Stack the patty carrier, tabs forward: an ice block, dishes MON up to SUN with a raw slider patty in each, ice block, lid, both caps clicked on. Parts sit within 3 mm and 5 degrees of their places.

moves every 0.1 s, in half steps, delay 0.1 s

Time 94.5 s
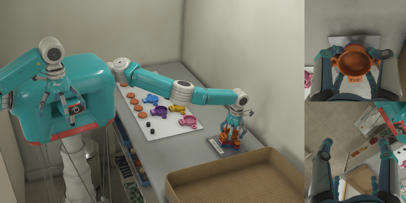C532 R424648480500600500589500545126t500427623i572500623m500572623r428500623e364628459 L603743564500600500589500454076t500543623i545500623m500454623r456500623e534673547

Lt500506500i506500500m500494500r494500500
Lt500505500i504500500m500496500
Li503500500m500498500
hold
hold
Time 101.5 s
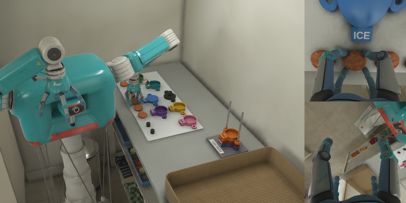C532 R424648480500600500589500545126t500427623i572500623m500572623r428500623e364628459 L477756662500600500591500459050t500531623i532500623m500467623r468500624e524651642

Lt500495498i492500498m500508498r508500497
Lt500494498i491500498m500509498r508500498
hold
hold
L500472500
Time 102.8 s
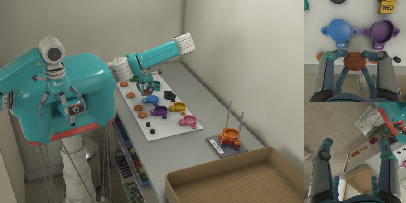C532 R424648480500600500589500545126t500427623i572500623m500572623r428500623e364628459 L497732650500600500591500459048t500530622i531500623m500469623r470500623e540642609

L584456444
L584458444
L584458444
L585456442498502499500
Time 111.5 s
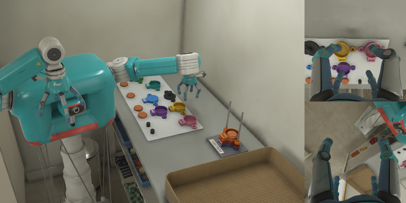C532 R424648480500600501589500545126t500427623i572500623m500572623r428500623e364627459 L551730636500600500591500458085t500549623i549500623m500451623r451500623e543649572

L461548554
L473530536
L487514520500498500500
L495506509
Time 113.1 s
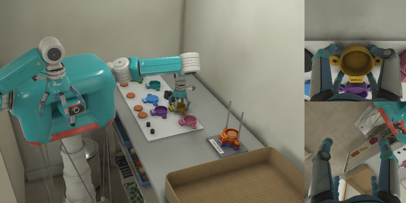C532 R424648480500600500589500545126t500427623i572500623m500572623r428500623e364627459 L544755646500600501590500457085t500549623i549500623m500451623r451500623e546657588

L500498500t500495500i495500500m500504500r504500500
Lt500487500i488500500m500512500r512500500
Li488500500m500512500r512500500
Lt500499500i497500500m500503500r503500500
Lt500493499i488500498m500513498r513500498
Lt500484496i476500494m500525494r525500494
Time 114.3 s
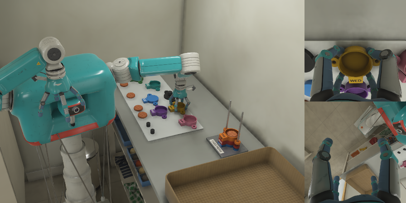C532 R424648480500600500589500545126t500427623i572500623m500572623r428500623e364627459 L544755646500600500590500457070t500541623i541500623m500458623r458500623e546658588

L501442498
L506418485
L517406470
L527410451
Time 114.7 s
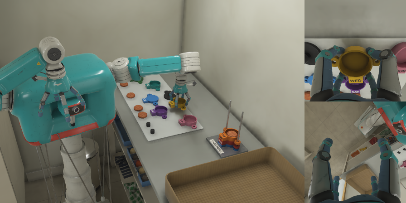C532 R424648480500600500589500545126t500427623i572500623m500572623r428500623e364627459 L544745644500600501590500457070t500541623i541500623m500458623r458500623e545653582

L537422434
L541430427
L542432425
L542430425e464470434
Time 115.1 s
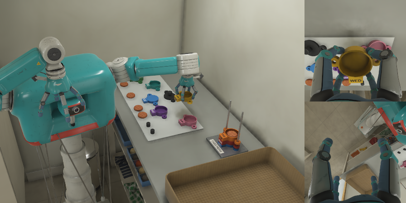C532 R424648480500600500589500545126t500427623i572500623m500572623r428500623e364627459 L553726629500600501590500457070t500541623i541500623m500458623r458500623e538646561

L544430426
L543430428
L542432425499502502500
L542432425
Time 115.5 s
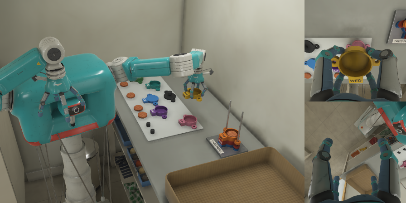C532 R424648480500600500589500545126t500427623i572500623m500572623r428500623e364627459 L562711613500600501590500457070t500541623i541500623m500458623r458500623e530640548

L544432426
L546438422e470482472
L546444418e474484476
L548454414e479494479
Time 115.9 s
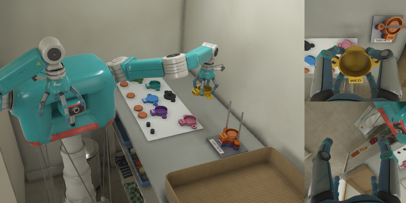C532 R424648480500600500589500545126t500427623i572500623m500572623r428500623e364628459 L571699598500600501590501456070t500541623i541500623m500458623r458500623e525638542

L549464413e486502483
L553478408e493510487
L553486408e499512493
L548494417
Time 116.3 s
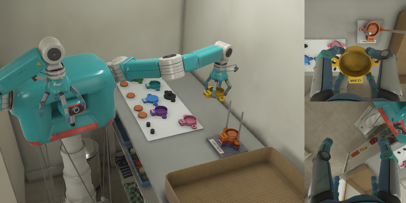C532 R424648480500600500589500545126t500427623i572500623m500572623r428500623e364627459 L584691576500600501590501456070t500541623i541500623m500458623r458500623e521639538

L540496428
L527498451
L514498476
L507496492
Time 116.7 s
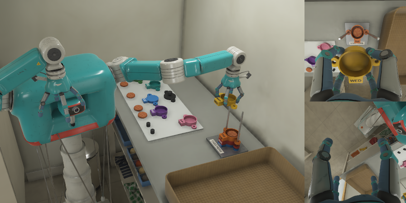C532 R424648480500600501589500545126t500427623i572500623m500572623r428500623e364627459 L591690562500600500590501456070t500541623i541500623m500458623r458500623e523641538

hold
hold
L499498502
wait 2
L518504508500502500500
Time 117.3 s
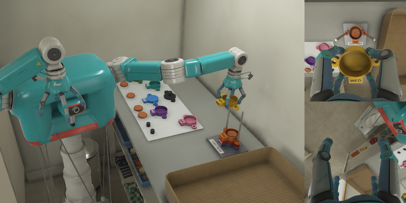C532 R424648480500600500589500545126t500427623i572500623m500572623r428500623e364627459 L592690561500600500590500456070t500541623i541500623m500458623r458500623e523642539

L540510515500504500500
L548516520500504500500
L545518518500504500500
L525518512e522514526
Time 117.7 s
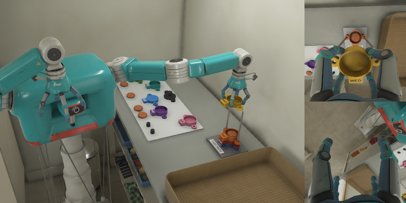C532 R424648480500600500589500545126t500427623i572500623m500572623r428500623e364627459 L599693563500600500589500454070t500541623i541500623m500458623r458500623e529645545

L509520505e509506509
L502520501
L501526503
L499544502
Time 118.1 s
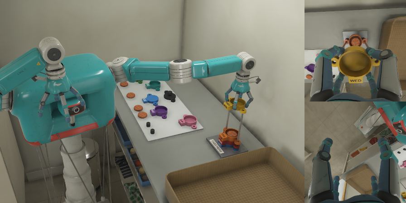C532 R424648480500600501589500545126t500427623i572500623m500572623r428500623e364627459 L603698565500600500589500454070t500541623i541500623m500458623r458500623e532648548

L499564502
L499582502
L499594502e504550493
L499596502e504548497
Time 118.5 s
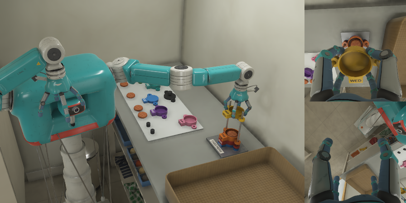C532 R424648480500600500589500545126t500427623i572500623m500572623r428500623e364627459 L603711565500600500589500454070t500541623i541500623m500458623r458500623e533655546

L499592502e504548500
L499576502
L499556502
L497536501
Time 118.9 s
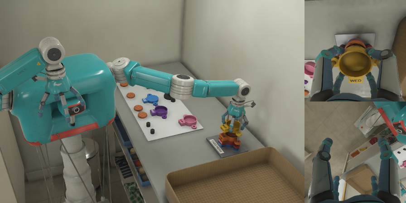C532 R424648480500600500589500545126t500427623i572500623m500572623r428500623e364627459 L603731565500600500589500454070t500541623i541500623m500458623r458500623e534665546

L499518502t500485497i478500495m499523495r523500495
L499506502t500495499i492500499m500508499r508500499
Lt500501500i501500500m500499500r499500500
Lt500502500i502500500m500498500r498500500
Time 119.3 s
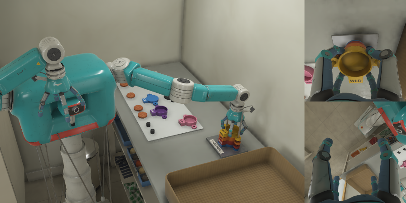C532 R424648480500600500589499545126t500427623i572500623m500572623r428500623e364627459 L603737565500600500589500454071t500542623i542500623m500457623r457500623e534669547

Lt500503500i503500500m500497500r497500500
Lt500504500i504500500m500496500r496500500
Lt500506500i506500500m500494500r494500500
Lm500496500r496500500
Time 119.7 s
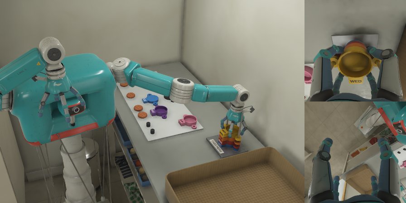C532 R424648480500600500589500545126t500427623i572500623m500572623r428500623e364627459 L603737565500600500589500454079t500546623i545500623m500453623r453500623e534669547

hold
hold
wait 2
L499470502
L499440502
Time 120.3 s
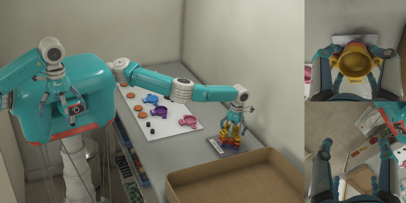C532 R424648480500600500589500545126t500427623i572500623m500572623r428500623e364627459 L603737565500600500589500454086t500549623i549500623m500450623r450500623e534668546

L499410502
L499394502e496438500
L499386502e495432504
L499386502e493436508
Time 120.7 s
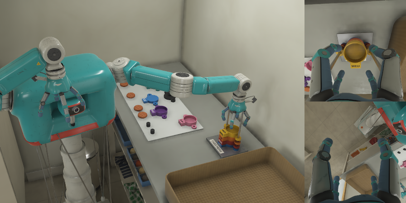C532 R424648480500600500589500545126t500427623i572500623m500572623r428500623e364627459 L603717565500600500589500454086t500549623i549500623m500450623r450500623e533656546

L496386503
L490392510t500495500i495500500m500504500r505500500
L463424534t500494500m500505500
L433460559i495500500m500505500r505500500e465458472
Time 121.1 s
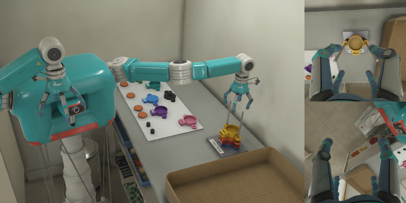C532 R424648480500600500589500545126t500427623i572500623m500572623r428500623e364627459 L602696565500600500589500453084t500548623i549500623m500451623r451500623e531646547

L417484571t500495500i495500500m500505500r505500500e461464467
L415496574500498500500t500495500i495500500m500505500r505500500e469474474
L417504575t500500501i499500500m500501500r501500500e477480483
L417510575t500494500i491500499m500510499r509500499
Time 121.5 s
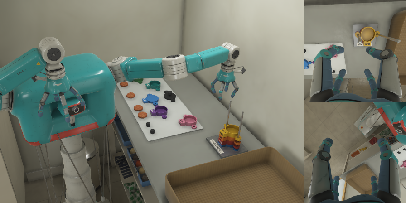C532 R424648480500600500589500545126t500427623i572500623m500572623r428500623e364627459 L584692581500600500589500454070t500541623i542500623m500458623r458500623e523637540

L415516574t500499500i498500500m500503500r502500500
L417522575500498500500t500493499i491500499m500509499r509500499
L418528573t500501500i502500500m500498500r498500500e502490508
L420532574e509490517
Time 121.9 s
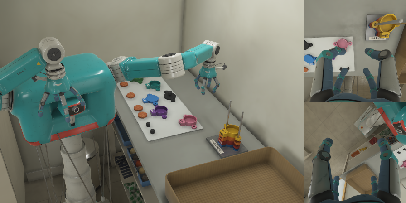C532 R424648480500600501589500545126t500427623i572500623m500572623r428500623e364627459 L568695595501600500589499455061t500538623i537500623m500463623r463500623e521636540

L419536572i504500501r496500501e517494523
L422536571e524496531
L422538571500498500500
L422538571
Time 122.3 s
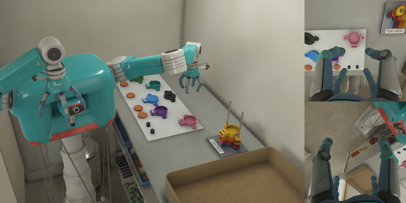C532 R424648480500600500589500545126t500427623i572500623m500572623r428500623e364627459 L548705612500600500589500455065t500539623i540500623m500461623r460500623e526634547

L421536573
L421536573
L422536571
L422536571502498501500
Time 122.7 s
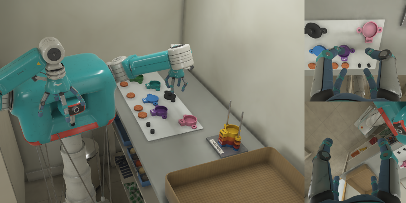C532 R424648480500600501589500545126t500427623i572500623m500572623r428500623e364627459 L531713628500600500590500456065t500539623i540500623m500461623r460500623e535634563

L422536571
L422536571
L422536571500500500500
L420538570
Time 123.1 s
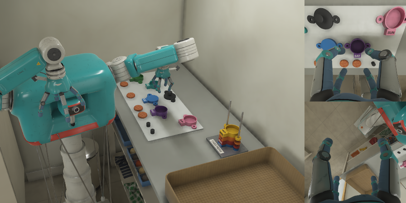C532 R424648480500600501589500545126t500427623i572500623m500572623r428500623e364627459 L514722643500600500590500457065t500539623i540500623m500461623r460500623e541637587

L419538572
L421536573500498500500
L422536571
L422536571
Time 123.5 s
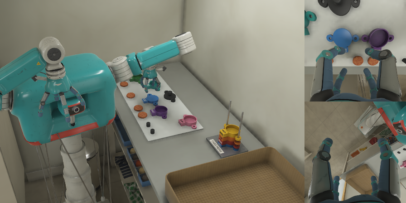C532 R424648480500600501589500545126t500427623i572500623m500572623r428500623e364627459 L496730658500600499591500458065t500539623i540500623m500461623r460500623e538642615

L420536570
L421536568
L427532565502498501500
L438528555
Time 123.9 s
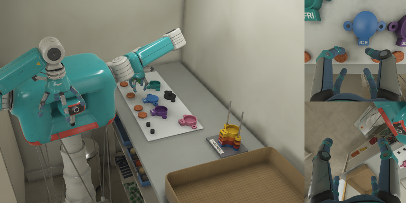C532 R424648480500600501589500545126t500427623i572500623m500572623r428500623e364627459 L481738671500600499591500458065t500539623i540500623m500461623r460500623e530646633

L457518536
L478508520
L492502510
L498500503
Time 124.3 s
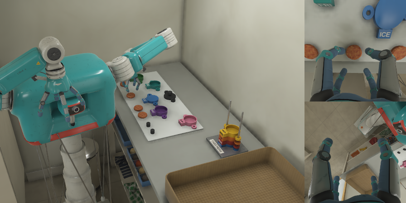C532 R424648480500600500589500545126t500427623i572500623m500572623r428500623e364627459 L471743680500600500591500459065t500539623i540500623m500461623r460500623e521650644

hold
hold
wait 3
L501500498
hold
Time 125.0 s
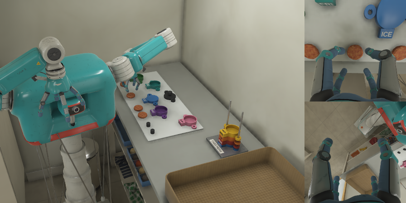C532 R424648480500600500589500545126t500427623i572500623m500572623r428500623e364627459 L471743680500600500591500459065t500539623i540500623m500461623r460500623e521650644

L500498500
hold
L499500502
L497518501
L496540500
L496550500
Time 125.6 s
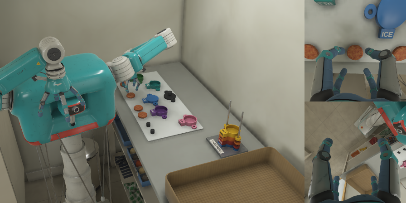C532 R424648480500600500589500545126t500427623i572500623m500572623r428500623e364627459 L471744680500600500591500459065t500539623i540500623m500461623r460500623e520650645

L497550501
L500536500
L499520502
hold
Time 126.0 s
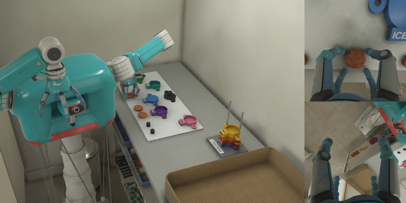C532 R424648480500600500589500545126t500427623i572500623m500572623r428500623e364627459 L471755680500600500591500459065t500539623i540500623m500461623r460500623e517655649

L500500500
L500498500
Lt500492500i492500500m500508500r509500500
Lt500488500i488500500m500512500r512500500
Lt500489500i488500500m500511500r512500500
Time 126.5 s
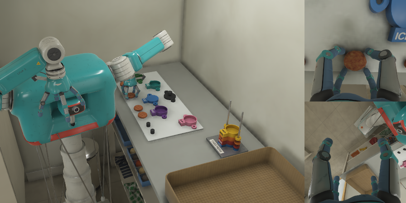C532 R424648480500600500589500545126t500427623i572500623m500572623r428500623e364627459 L471756680500600500591500459062t500537623i538500623m500462623r462500623e517655649

Lt500496499i494500498m500505499r506500498
Lt500495498i492500497m500508498r508500497
Lr507500497
hold
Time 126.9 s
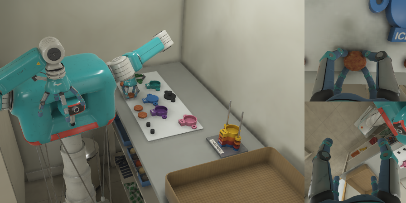C532 R424648480500600500589500545126t500427623i572500623m500572623r428500623e364627459 L471756680500600500591500459049t500531623i532500623m500468623r469500623e517655649

hold
L500472500
L504444497
L517424486
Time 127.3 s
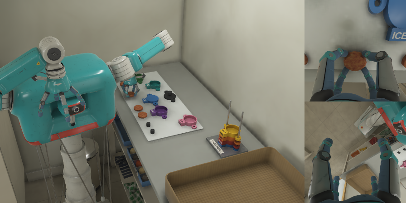C532 R424648480500600500589500545126t500427623i572500623m500572623r428500623e364627459 L471752680500600500591500459048t500530623i531500623m500469623r469500623e517654649

L535418469
L555432451
L569450438
L576460433
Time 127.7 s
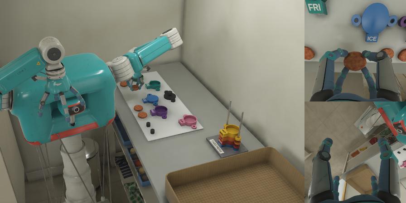C532 R424648480500600500589500545126t500427623i572500623m500572623r428500623e364627459 L482736670500600500591500459048t500530623i531500623m500469623r470500623e531645631

L576462433
L576462433
L576460433498502499500e532482381
L576462433
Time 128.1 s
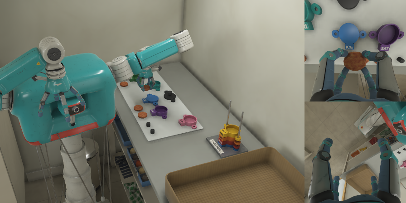C532 R424648480500600500589500545126t500427623i572500623m500572623r428500623e364627459 L499728655500600500591500458048t500530623i531500623m500469623r470500623e540640606

L576462433
L576460433
L575460434
L576462433
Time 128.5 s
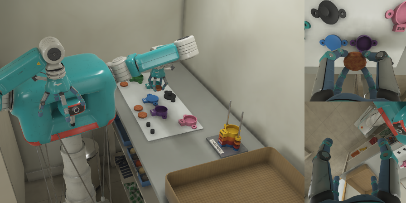C532 R424648480500600500589500545126t500427623i572500623m500572623r428500623e364627459 L514721642500600500591500458048t500530623i531500623m500469623r470500623e541637586

L576462433
L576462433
L575460434
L575460434
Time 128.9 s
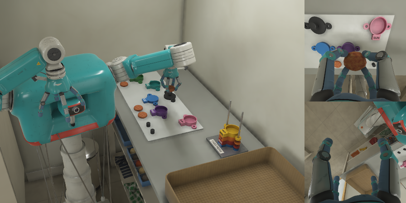C532 R424648480500600500589500545126t500427623i572500623m500572623r428500623e364627459 L530713627500600500591500458048t500530623i531500623m500469623r470500623e534634562

L575462434
L575462434500502500500
L578460434m501508498r505500499
L578460434
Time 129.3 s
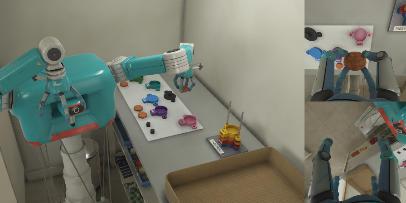C532 R424648480500600500589500545126t500427623i572500623m500572623r428500623e364627459 L549704611500600501590500457048t500530623i531500623m500469623r470500623e525635544

L575462434
L575464434
L575464434e491500491
L578468434e497500496
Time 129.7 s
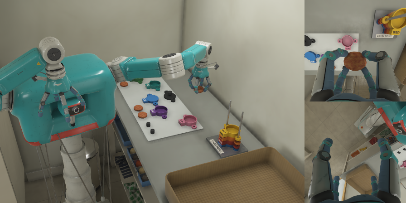C532 R424648480500600500589500545126t500427623i572500623m500572623r428500623e364627459 L566696596500600501590500457047t500530623i531500623m500469623r469500623e521637539

L579474432e506508501
L579482432e514512508
L580488430498502499500
L580492430
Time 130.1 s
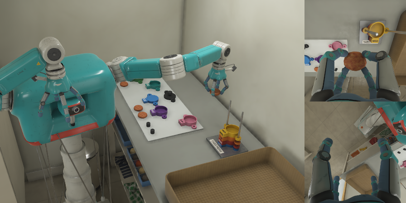C532 R424648480500600500589500545126t500427623i572500623m500572623r428500623e364627459 L582692583500600500590500457047t500530623i531500623m500469623r469500623e522638540

L581496433500500500500
L577510435500500500500
L567530441e533530532
L541562463
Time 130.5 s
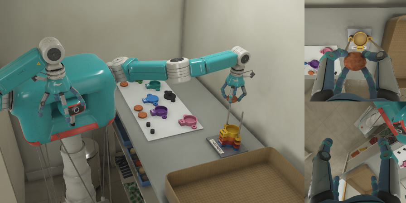C532 R424648480500600500589500545126t500427623i572500623m500572623r428500623e364627459 L600695566500600500590501456047t500530623i531500623m500469623r469500623e531646547

L516592488
L503606499
L499604502e505556491
L499594502e502546497
